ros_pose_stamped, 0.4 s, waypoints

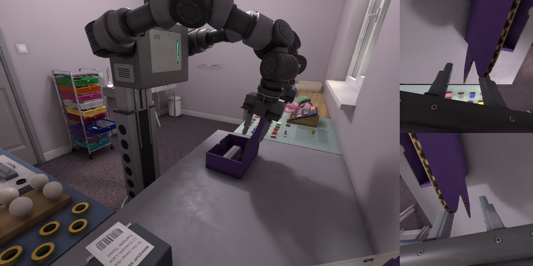R 603 -162 961, -20 0 -98, 98 -5 -20, 44. L 610 107 961, -21 1 -98, -98 3 21, 46. Base. Camera 733 -733 1197, -46 80 -39, 86 50 2
right_pose: {position: {x: 0.6028, y: -0.1619, z: 0.9610}, orientation: {x: -0.721, y: -0.686, z: 0.074, w: 0.069}}
right_gripper: {position: 0.0439}
left_pose: {position: {x: 0.6096, y: 0.1065, z: 0.9611}, orientation: {x: 0.693, y: -0.713, z: -0.075, w: 0.073}}
left_gripper: {position: 0.0457}
base: {forward: 0.0000, left: 0.0000, turn_left: 0.000}

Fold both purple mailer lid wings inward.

right_pose: {position: {x: 0.5984, y: -0.1622, z: 0.9470}, orientation: {x: -0.721, y: -0.686, z: 0.074, w: 0.069}}
right_gripper: {position: 0.0000}
left_pose: {position: {x: 0.6068, y: 0.1073, z: 0.9471}, orientation: {x: 0.692, y: -0.714, z: -0.074, w: 0.073}}
left_gripper: {position: 0.0000}
base: {forward: 0.0001, left: 0.0000, turn_left: -0.001}
